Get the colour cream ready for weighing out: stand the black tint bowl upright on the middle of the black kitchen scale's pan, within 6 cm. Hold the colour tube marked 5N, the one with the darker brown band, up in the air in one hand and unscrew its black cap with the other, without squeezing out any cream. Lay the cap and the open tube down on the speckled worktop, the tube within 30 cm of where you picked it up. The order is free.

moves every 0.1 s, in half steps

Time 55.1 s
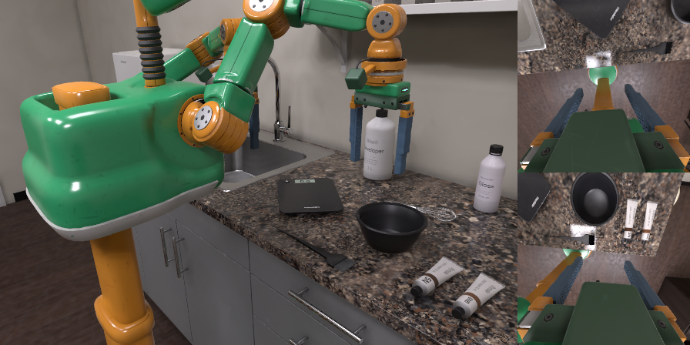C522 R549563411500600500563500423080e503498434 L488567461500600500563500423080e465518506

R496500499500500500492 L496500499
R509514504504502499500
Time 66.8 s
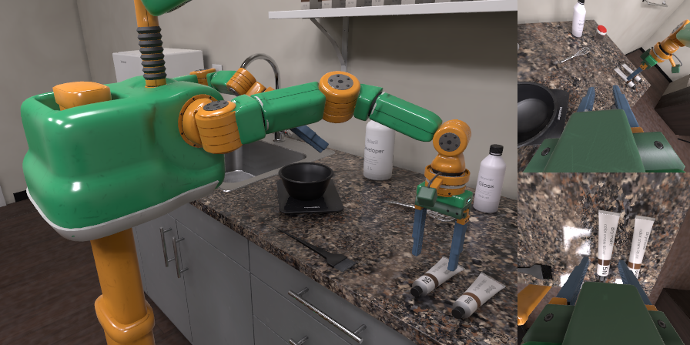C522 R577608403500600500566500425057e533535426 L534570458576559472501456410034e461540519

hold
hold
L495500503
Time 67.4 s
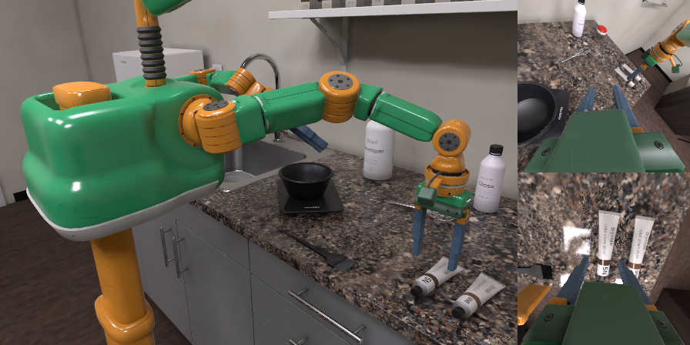C522 R577608403500600500566500425057e533535426 L534570459576559472501456410034e461540519

R498526500500502498500
R498552498500504498500
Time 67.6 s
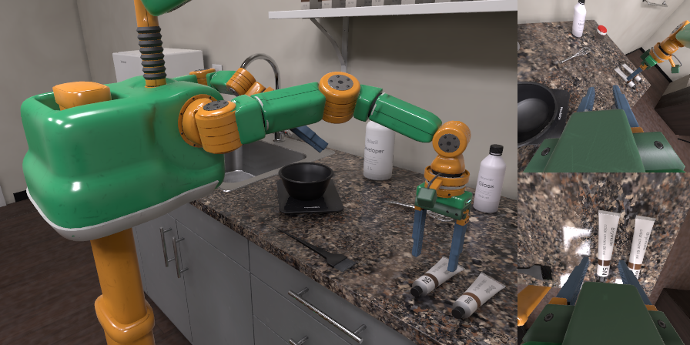C522 R577610403500600500565500424057e533536426 L534570459576559472501456410034e461540519

R498558498
R498548500
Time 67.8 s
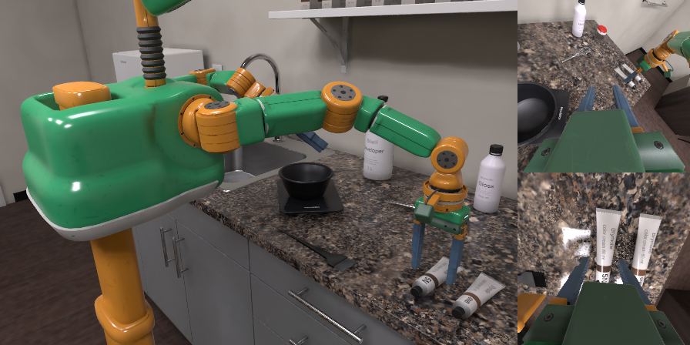C522 R578617403500600500564500424057e534540425 L534570459576559472501456410034e461540519

R496528499
hold
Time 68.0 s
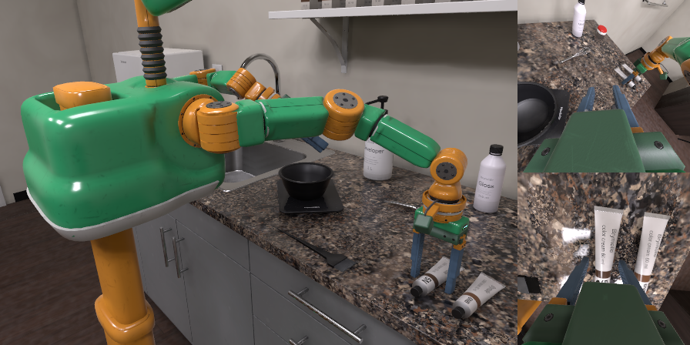C522 R578621403500600500564500424057e534542425 L534570458576559472501456410034e461540519

hold
R496498501500500500496
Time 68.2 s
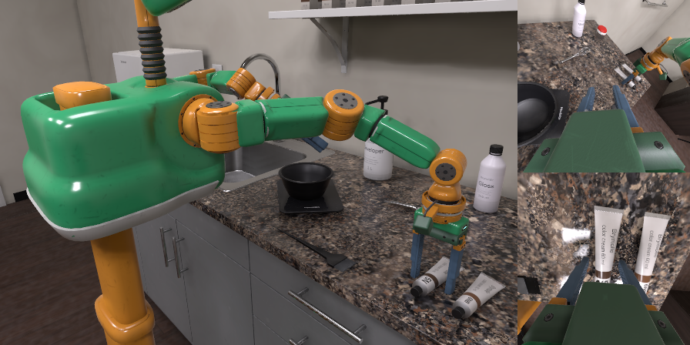C522 R578621403500600500564500424057e534542425 L534570459576559472501456410034e461540519

hold
R496498499500500500496
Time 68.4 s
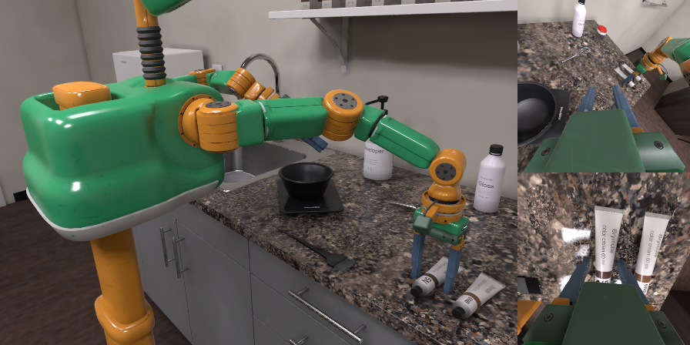C522 R578621403500600500564500424053e534543425 L534570459576559472501456410034e461540519

hold
R496498501500500500496
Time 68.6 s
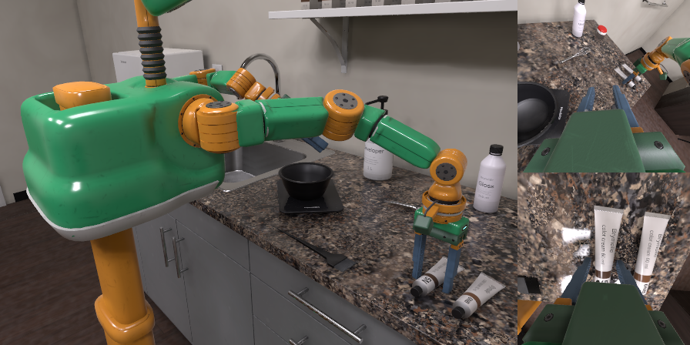C522 R578621403500600500564500423049e534542425 L534570459576559472501456410034e461540519

hold
R496498501500500500496
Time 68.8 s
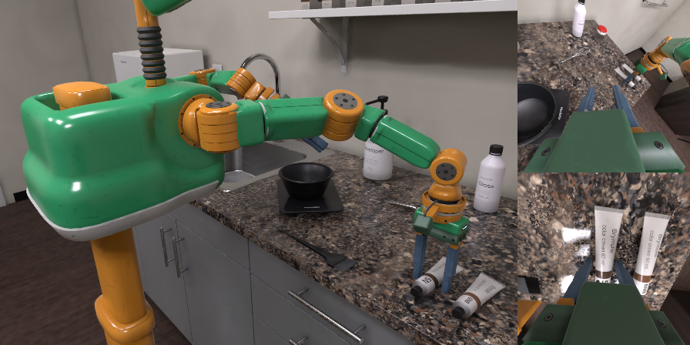C522 R578621403500600500564500423045e534542425 L534570459576559472501456410034e461540519

hold
R498500500500500498496
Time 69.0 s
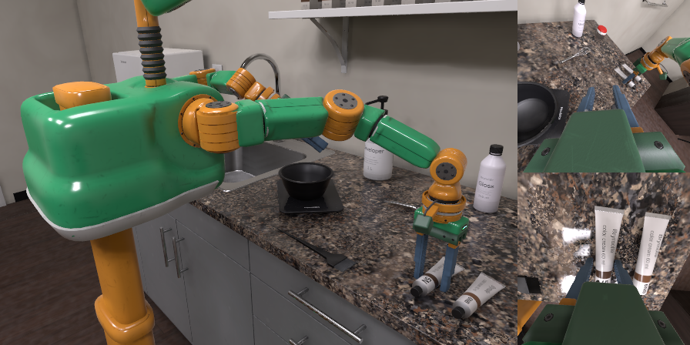C522 R578621403500600500564500424041e534542425 L534570459576559472501456410034e461540519

hold
R496498499500500500496
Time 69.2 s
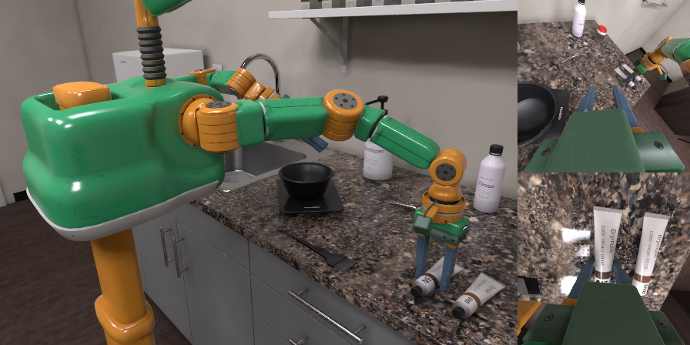C522 R578621403501600500564500423037e534542425 L534570459576559472501456410034e461540519

hold
R496498501500500500496
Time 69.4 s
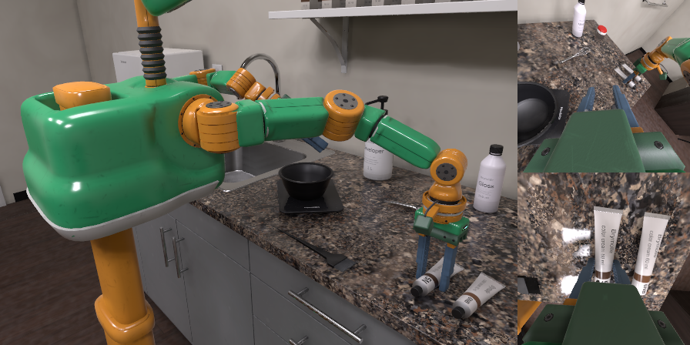C522 R578621403500600500564500423034e534543424 L534570459576559472501456410034e461540519

hold
R496498501500500500496
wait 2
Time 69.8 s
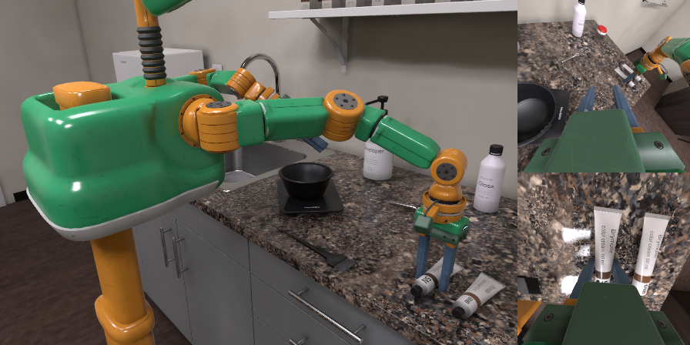C522 R578621403500600500564500424034e534543424 L534570459576559472501456410034e461540519

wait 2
R494498499
hold
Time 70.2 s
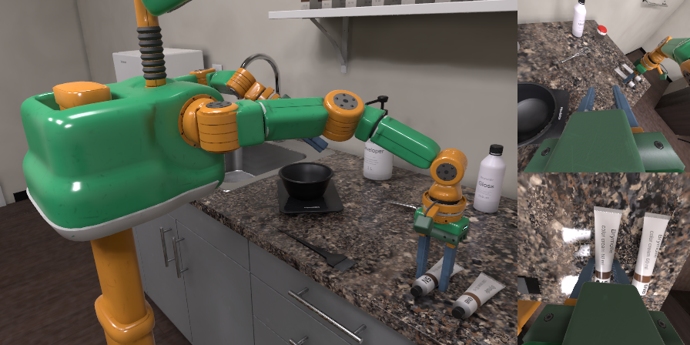C522 R578621403500600500564500423034e534543424 L534570459576559472501456410034e461540519

hold
hold
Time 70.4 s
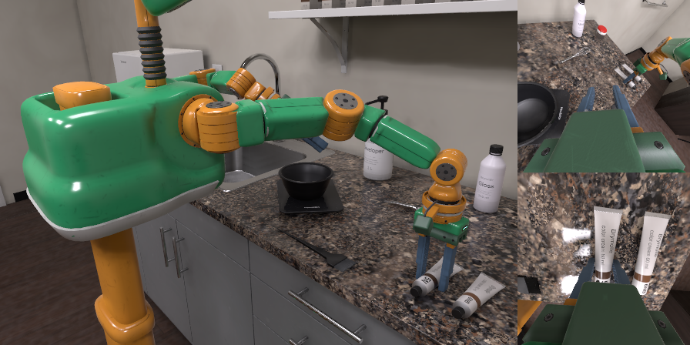C522 R578621403500600500564500423034e534542424 L534570459576559472501456410034e461540519

R493464505502506502500 L496500497511508494500
R490430510503510505500 L495502493522518490500
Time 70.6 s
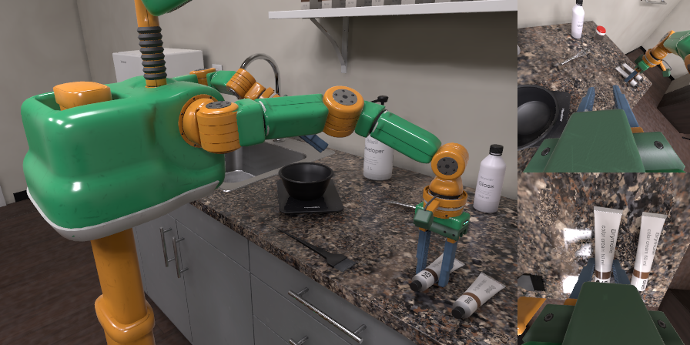C522 R577616403499600501562501422034e534541425 L534570458576559472496461408034e461539519

R482418519505512507500 L494502491529522489500
R475424524505514507500 L496502491529522489500
